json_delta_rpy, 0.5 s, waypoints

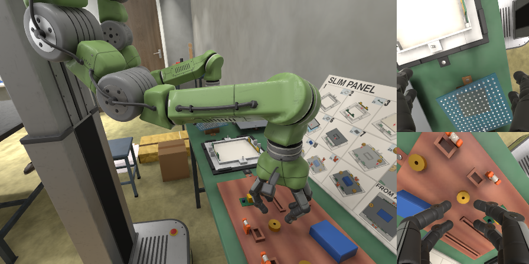R 478 -341 55, 6 7 -100, -78 62 0, 34, tips 18 -25 147, 18 25 147, -18 25 146, -18 -25 147. L 406 157 66, -1 -5 -100, -97 22 0, 126, tips 18 85 140, 18 -84 140, -18 -84 140, -18 85 140. Base. Camera 303 -667 411, 3 91 -42, 99 -7 -8

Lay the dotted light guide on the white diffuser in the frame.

{"right": {"position": {"x": -0.1, "y": 0.0, "z": 0.1}, "rotation": {"roll": -0.1, "pitch": 0.0, "yaw": 0.0}, "thumb": {"thumb_x": 0.0, "thumb_y": 0.2, "thumb_z": -0.4}, "index": {"index_x": 0.0, "index_y": -0.4, "index_z": -0.7}, "middle": {"middle_x": 0.0, "middle_y": 0.1, "middle_z": -0.1}, "ring": {"ring_x": 0.0, "ring_y": -0.4, "ring_z": -0.2}}, "left": {"position": {"x": -5.6, "y": 59.4, "z": -10.8}, "rotation": {"roll": 3.0, "pitch": -0.4, "yaw": 27.4}, "thumb": {"thumb_x": 0.0, "thumb_y": 0.1, "thumb_z": -0.5}, "index": {"index_x": 0.0, "index_y": 0.1, "index_z": 0.1}, "middle": {"middle_x": 0.0, "middle_y": -0.6, "middle_z": -0.8}, "ring": {"ring_x": 0.0, "ring_y": -0.9, "ring_z": -0.1}}, "base": {"forward": 0.1, "left": 0.1, "turn_left": 0.0}}
